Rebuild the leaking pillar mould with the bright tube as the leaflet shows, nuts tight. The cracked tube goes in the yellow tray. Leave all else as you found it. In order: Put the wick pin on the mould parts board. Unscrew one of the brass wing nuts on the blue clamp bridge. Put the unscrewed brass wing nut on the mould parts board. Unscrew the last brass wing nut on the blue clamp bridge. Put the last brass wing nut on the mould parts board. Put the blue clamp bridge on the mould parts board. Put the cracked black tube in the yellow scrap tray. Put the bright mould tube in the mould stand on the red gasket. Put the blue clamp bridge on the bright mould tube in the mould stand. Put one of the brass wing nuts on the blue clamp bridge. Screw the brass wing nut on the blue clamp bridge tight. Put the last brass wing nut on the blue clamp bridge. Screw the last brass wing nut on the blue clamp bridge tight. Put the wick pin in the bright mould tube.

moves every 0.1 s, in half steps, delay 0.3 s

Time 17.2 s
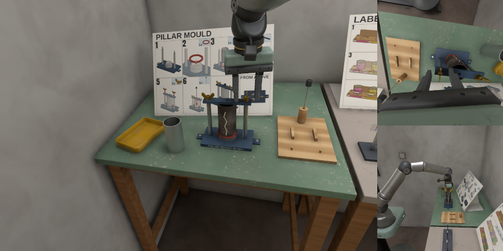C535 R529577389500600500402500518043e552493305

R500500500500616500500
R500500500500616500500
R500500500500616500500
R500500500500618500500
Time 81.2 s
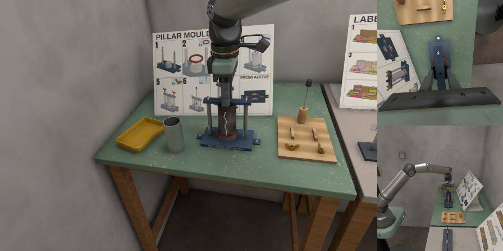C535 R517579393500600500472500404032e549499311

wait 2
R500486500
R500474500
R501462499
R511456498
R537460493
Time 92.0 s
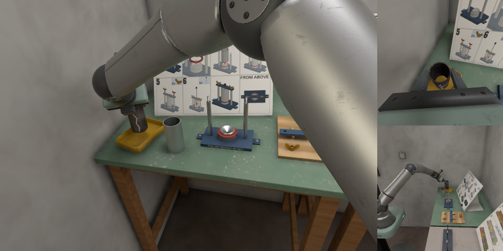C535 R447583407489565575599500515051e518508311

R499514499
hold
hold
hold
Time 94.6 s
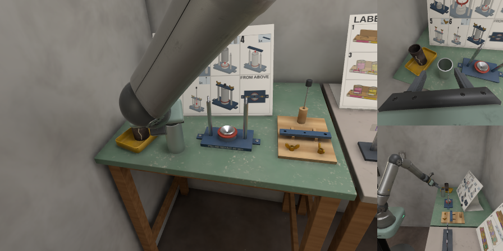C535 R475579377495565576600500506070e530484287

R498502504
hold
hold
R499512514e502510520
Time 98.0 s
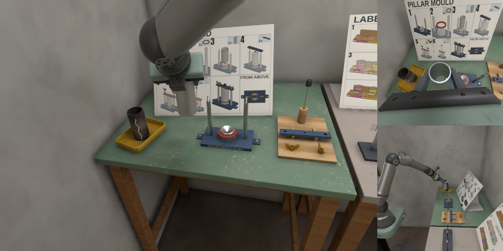C535 R491558390506566575600500492051e539480283

R562528509501512499500
R552562507501512499500
R534590504501512499500
R521600502501512499500
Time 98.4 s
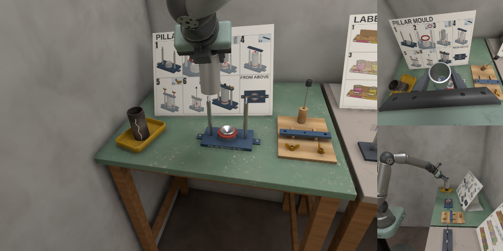C535 R508548393513566574598500482051e544477277

R508590500500508500500
R503574500
R500552497
R500530500
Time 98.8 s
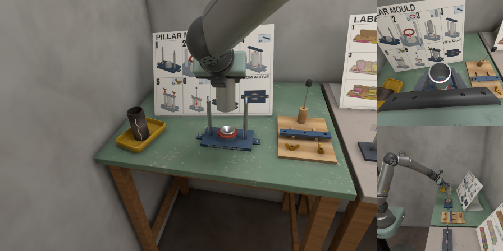C535 R516565394520565573596500473051e542480284

R499514499
hold
hold
hold
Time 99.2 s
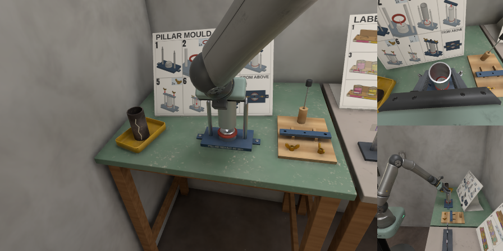C535 R517578394521565573596500472051e540483290

R500506500503500500500
R501512499
R501518499
R500518500
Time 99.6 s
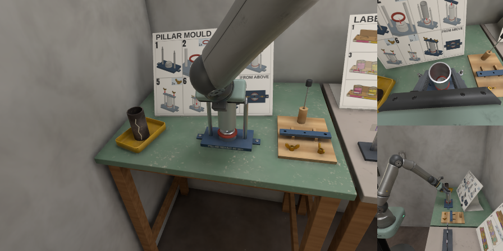C535 R517578394521565573596500472051e540483290

R500518500
R500512500
R500506500
hold
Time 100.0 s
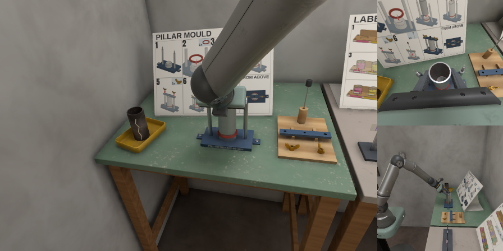C535 R517582394521564573596500472051e539484292

hold
R500502500500500500510
hold
hold
hold
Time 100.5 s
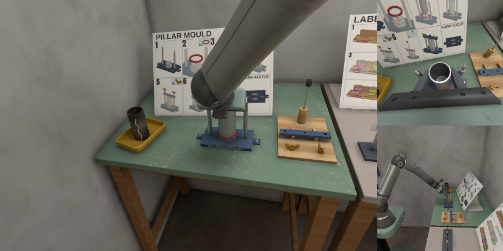C535 R517584394521564573596500472051e538485293

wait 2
R499490490
R494480478
R490468463
R491460454499502501500
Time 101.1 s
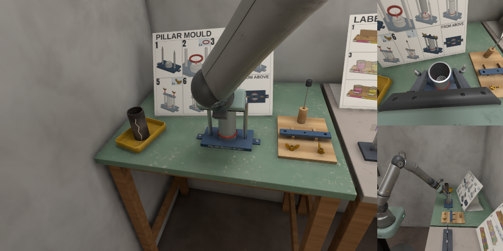C535 R517584394521564573596500472061e538485293

R504460453497508508500
R524470462492514518494
R558484474486530535500
R583498484479544549491
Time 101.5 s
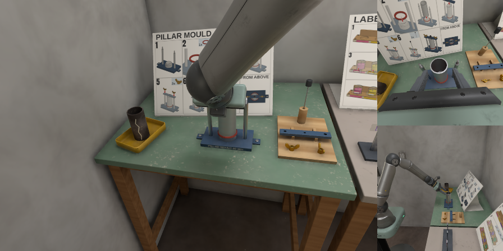C535 R515576385521565573596501471061e539481285

R595512495475554553500
R598518503473560551491
R596528507471564548500
R593534507470568544500
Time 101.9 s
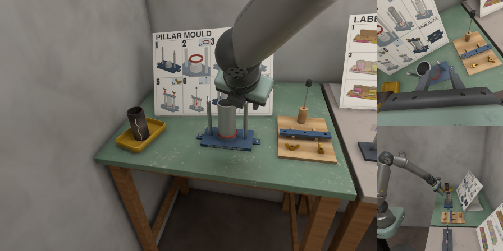C535 R529574380518579559581522446046e546476277

R590540510468570540500
R587546510467572532500
R583556511465572527500
R572562510467568520500
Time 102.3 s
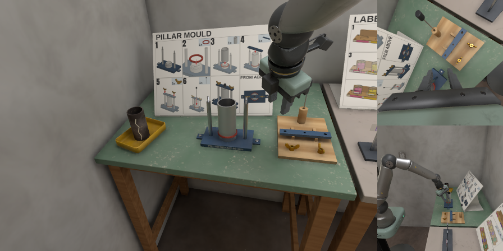C535 R550580381510594533534528410037e557479283

R551562508475550512500
R530558503486528505500
R514544501494512503500
R506528500499504501500
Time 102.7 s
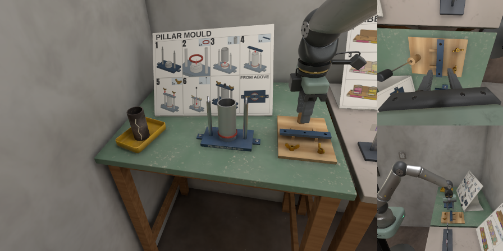C535 R567592384502600505480505402037e567490299

R500512500
hold
hold
R500500500
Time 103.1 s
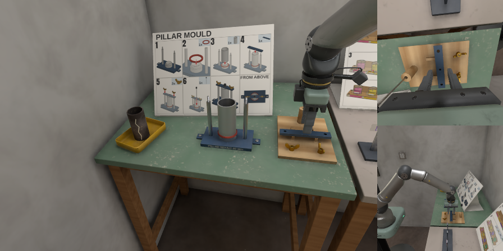C535 R570601384500600500471500404037e570496306

R500502500
R500514500
R500524500
R500526500
R500520500
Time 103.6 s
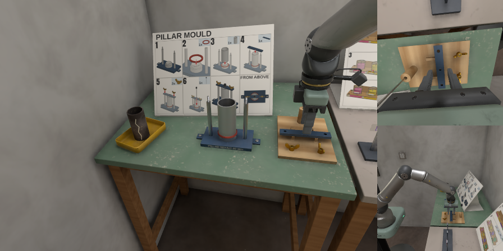C535 R570601384500600500472500404037e570496306

R500512500
hold
hold
R500498500499500499463
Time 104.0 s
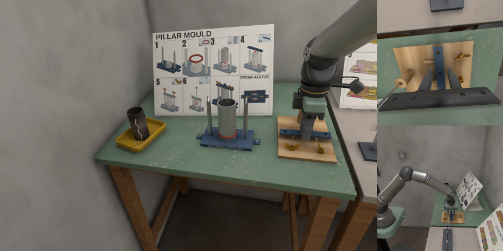C535 R570606384500600500472500404037e570498308

hold
hold
hold
R500500500
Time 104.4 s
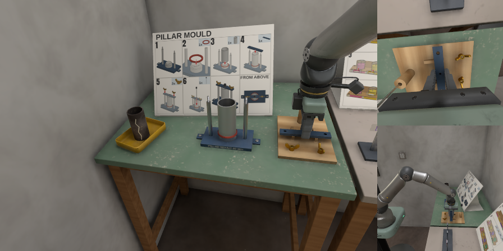C535 R570606384500600500472500404021e570498308

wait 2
R500486500
R499466501
R491436502
R483414502
R467404506
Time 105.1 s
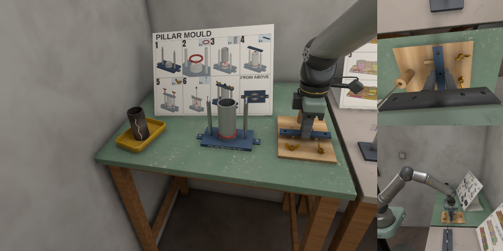C535 R570606384500600500472500404022e570498308

R450408508
R434416511
R424424512
R416436514
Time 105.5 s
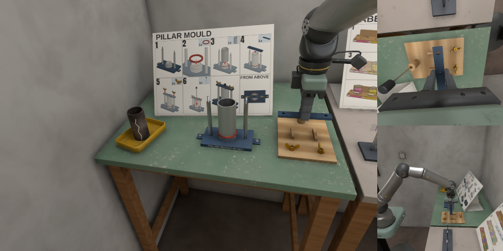C535 R566588385500600500472500404022e567492302

R409446515
R402458517
R399468516
R399484516
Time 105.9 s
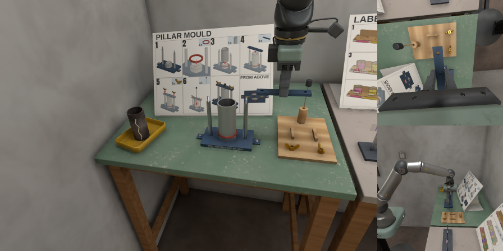C535 R550572387501600500472500404022e560490301

R406500515
R429522511
R456536508
R480536505
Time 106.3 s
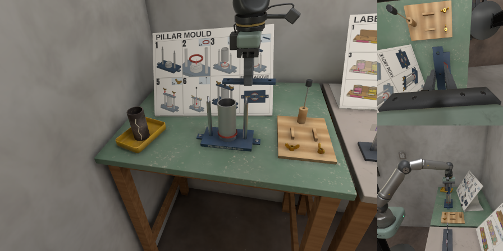C535 R528565391501600499471500404022e551493305

R493526501
R499514499
hold
hold
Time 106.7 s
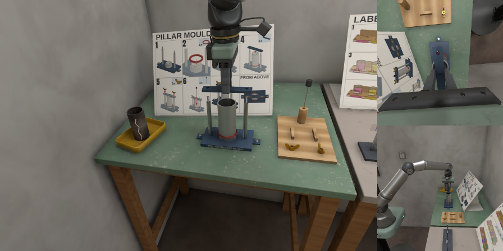C535 R517571393501600500472500404022e546497309

hold
R501504499
R501510499500498500500
R501518499
R500522500
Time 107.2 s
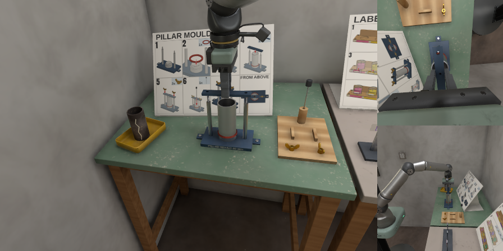C535 R516573393500600500472500404022e546497309

R500522500
R500516500
R500508500
hold
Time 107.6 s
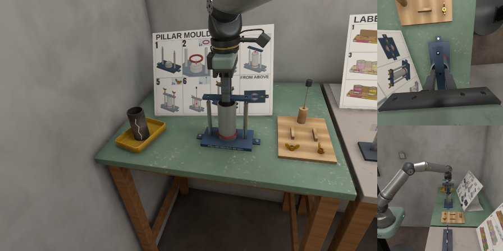C535 R517577393500600500472500404022e546498310

hold
R500500500500500500510
hold
hold
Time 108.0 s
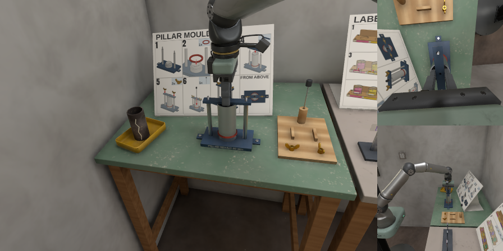C535 R517579393500600500472500404022e546498310

hold
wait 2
R500486500
R504472499
R519462491500504500500
